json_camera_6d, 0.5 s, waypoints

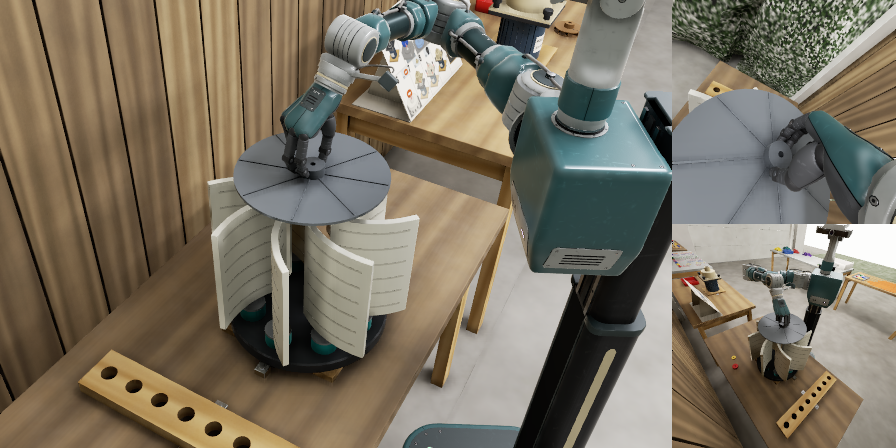R -44 -105 1222, -5 76 65, -69 44 -57, 33, tips 15 20 124, 24 68 125, 6 67 125, -10 42 56, -22 42 51. Base. Camera 1801, 4 -76 -64
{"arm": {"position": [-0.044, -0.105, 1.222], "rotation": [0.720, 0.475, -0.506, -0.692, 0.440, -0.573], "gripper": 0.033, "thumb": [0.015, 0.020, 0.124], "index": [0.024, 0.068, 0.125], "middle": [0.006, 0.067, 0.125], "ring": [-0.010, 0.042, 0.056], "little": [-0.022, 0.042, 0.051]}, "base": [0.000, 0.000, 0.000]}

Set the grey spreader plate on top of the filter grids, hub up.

{"arm": {"position": [-0.045, -0.096, 1.230], "rotation": [0.720, 0.475, -0.506, -0.692, 0.440, -0.572], "gripper": 0.018, "thumb": [0.019, 0.056, 0.112], "index": [0.021, 0.049, 0.119], "middle": [0.005, 0.049, 0.118], "ring": [-0.010, 0.042, 0.056], "little": [-0.021, 0.041, 0.051]}, "base": [0.000, 0.000, 0.000]}
